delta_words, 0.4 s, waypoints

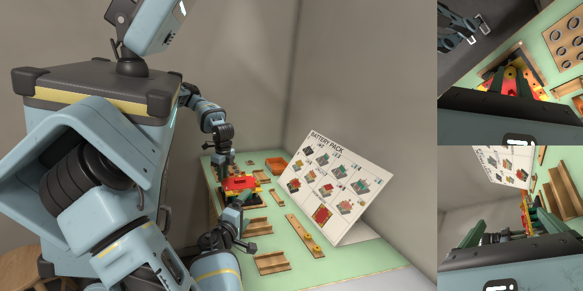R 95 504 635, 54 0 84, 1 100 -1, 110. L 18 536 884, 0 100 0, 61 -1 79, 25. Base. Camera 633, 0 40 92, 100 0 0

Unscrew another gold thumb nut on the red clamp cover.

R right 0 L right 0 ccw 30 close 10 B500500500
